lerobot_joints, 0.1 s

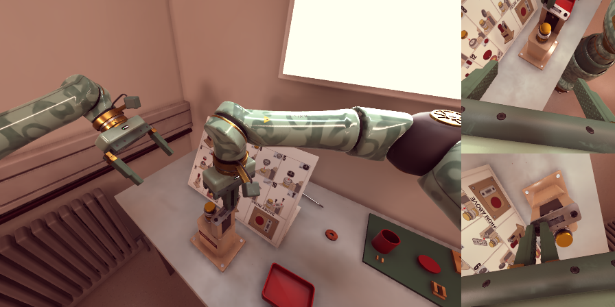R joints 106 11 -93 96 -117 106 11, 445 14 191, 0 0 -100, -64 77 0, 8. L joints 96 52 -76 86 160 -107 -36, 505 210 260, -19 -62 -76, -96 29 0, 110. Torso joints 291. Base. Camera 173 4 542, 81 3 -59, 3 -100 0
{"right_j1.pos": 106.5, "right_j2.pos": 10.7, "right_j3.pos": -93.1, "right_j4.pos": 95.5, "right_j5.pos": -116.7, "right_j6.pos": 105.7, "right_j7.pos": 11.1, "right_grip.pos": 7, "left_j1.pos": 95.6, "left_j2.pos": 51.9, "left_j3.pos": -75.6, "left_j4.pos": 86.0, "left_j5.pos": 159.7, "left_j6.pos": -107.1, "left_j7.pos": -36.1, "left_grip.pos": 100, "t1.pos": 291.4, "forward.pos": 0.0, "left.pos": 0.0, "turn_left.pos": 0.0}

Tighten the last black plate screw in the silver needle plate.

{"right_j1.pos": 104.3, "right_j2.pos": 10.9, "right_j3.pos": -90.6, "right_j4.pos": 95.6, "right_j5.pos": -120.4, "right_j6.pos": 109.1, "right_j7.pos": 37.1, "right_grip.pos": 0, "left_j1.pos": 95.5, "left_j2.pos": 51.9, "left_j3.pos": -75.6, "left_j4.pos": 86.0, "left_j5.pos": 159.6, "left_j6.pos": -107.1, "left_j7.pos": -36.1, "left_grip.pos": 100, "t1.pos": 291.9, "forward.pos": 0.0, "left.pos": 0.0, "turn_left.pos": 0.0}
